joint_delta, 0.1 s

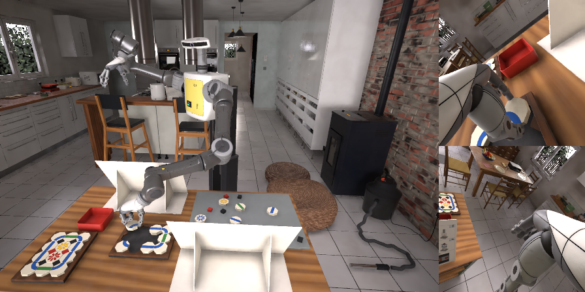R joints 95 59 -48 107 -101 102 -114, 549 -119 1444, 0 0 -100, 100 0 0, 104, tips 9 -10 133, 25 112 135, 7 113 135, -11 113 131. L joints 29 46 -33 74 72 -44 -27, 695 384 899, 6 -5 -100, -80 59 -7, 31, tips 13 -17 134, 16 -80 135, 7 -48 68, -11 -46 60. Torso joints 915. Base. Camera 893 1291 1609, -56 -74 -37, -80 60 1

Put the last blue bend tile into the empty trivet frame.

L502497500493503502494485t500491499i501508499m500500500r500500500 B500500500
